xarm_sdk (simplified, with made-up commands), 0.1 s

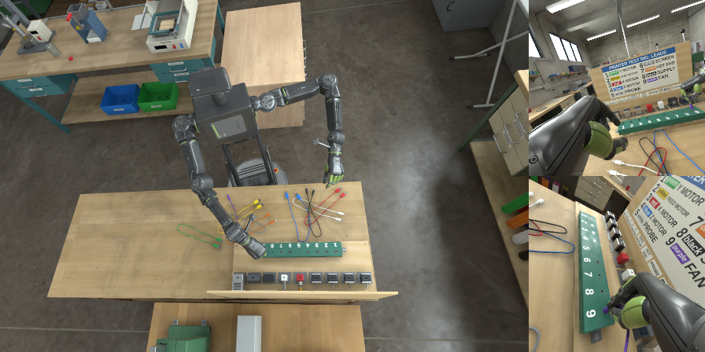R 694 -4 86, 2 1 -100, 77 63 2, 0, tips 15 40 124, 24 47 125, 6 46 124, -10 42 61, -21 40 55. L 501 385 228, 43 -45 -78, -88 0 -48, 13, tips 15 -27 125, 16 -67 126, 7 -43 74, -10 -40 66, -22 -39 59. Base. Camera 1019 145 1492, -46 -3 -89, 23 96 -15
right.set_servo_cartesian([693.6, -4.0, 86.1, 178.8, -0.1, 129.4])
right.set_gripper_position(0)
right.move_thumb(14.8, 40.5, 123.5)
right.move_index(23.5, 47.0, 124.6)
right.move_middle(5.9, 45.6, 124.5)
right.move_ring(-9.5, 41.5, 60.9)
right.move_little(-21.4, 40.2, 55.4)
left.set_servo_cartesian([500.7, 384.7, 228.2, -148.5, -23.4, -103.8])
left.set_gripper_position(112)
left.move_thumb(15.5, -27.3, 124.7)
left.move_index(15.5, -66.7, 125.6)
left.move_middle(6.5, -43.3, 74.1)
left.move_ring(-9.7, -40.3, 65.6)
left.move_little(-21.6, -39.3, 59.4)
base.move(0.0, 0.0, 0.0)

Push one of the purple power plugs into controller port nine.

right.set_servo_cartesian([692.2, -4.7, 80.8, 178.8, -0.1, 129.4])
right.move_thumb(14.9, 43.4, 122.6)
right.move_index(23.1, 46.5, 124.3)
right.move_middle(5.9, 45.2, 124.2)
right.move_ring(-9.6, 41.6, 60.6)
right.move_little(-21.2, 40.2, 55.4)
left.set_servo_cartesian([500.6, 384.8, 228.1, -148.5, -23.4, -103.8])
left.set_gripper_position(113)
left.move_thumb(15.7, -27.2, 124.6)
left.move_index(15.4, -66.5, 125.6)
left.move_middle(6.5, -43.4, 74.3)
left.move_little(-21.4, -39.4, 59.4)
base.move(-0.1, -0.1, 0.0)
